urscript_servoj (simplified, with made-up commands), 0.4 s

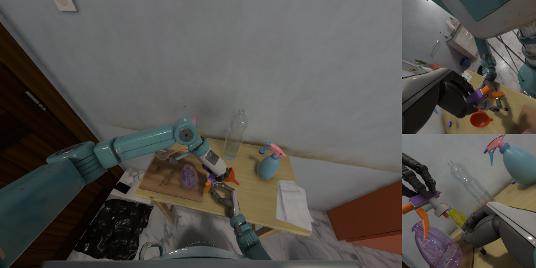R joints -17 3 -18 78 -8 34 90, 361 -59 74, 52 85 0, 85 -52 7, 0, tips 14 38 123, 23 54 125, 6 53 125. L joints 64 18 -76 98 85 -66 -53, 357 -53 202, 14 -9 -99, 52 85 -1, 16, tips 12 -28 124, 23 -58 124, 5 -60 126. Torso joints 414. Base. Head 0 46. Camera 117 0 672, 70 0 -72, 0 -100 0
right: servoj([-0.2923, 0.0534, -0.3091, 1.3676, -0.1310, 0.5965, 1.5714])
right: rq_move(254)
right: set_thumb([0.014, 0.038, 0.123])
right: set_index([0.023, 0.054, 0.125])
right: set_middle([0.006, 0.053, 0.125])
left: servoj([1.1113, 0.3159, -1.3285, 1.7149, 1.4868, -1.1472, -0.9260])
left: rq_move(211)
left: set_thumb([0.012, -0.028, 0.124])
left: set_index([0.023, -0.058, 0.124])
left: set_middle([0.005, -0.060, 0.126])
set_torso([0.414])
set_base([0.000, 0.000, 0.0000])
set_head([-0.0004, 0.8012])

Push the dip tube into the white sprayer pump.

right: servoj([-0.2929, 0.0541, -0.3090, 1.3684, -0.1310, 0.5957, 1.5716])
right: set_thumb([0.017, 0.047, 0.120])
right: set_index([0.023, 0.050, 0.123])
right: set_middle([0.006, 0.048, 0.123])
left: servoj([1.1166, 0.3151, -1.3247, 1.7171, 1.4916, -1.1546, -0.9213])
left: rq_move(251)
left: set_thumb([0.016, -0.053, 0.116])
left: set_index([0.020, -0.045, 0.119])
left: set_middle([0.005, -0.050, 0.121])
set_base([0.000, 0.000, -0.0001])
